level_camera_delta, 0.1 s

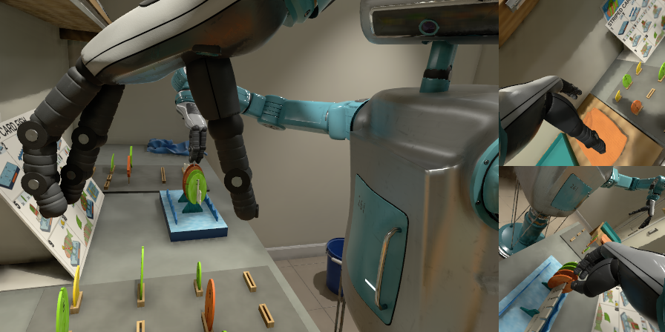R -125 214 793, -4 100 -5, 39 -3 -92, 13, tips 15 33 124, 24 61 126, 7 60 125. L -53 81 192, 0 100 0, 100 0 4, 96, tips 15 12 123, 21 -106 124, 4 -106 125. Base. Camera 399, 3 28 96, 100 -9 0

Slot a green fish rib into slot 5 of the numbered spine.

R500497498500501500507t500495500i500505499m500505500 L500500500 B500500500
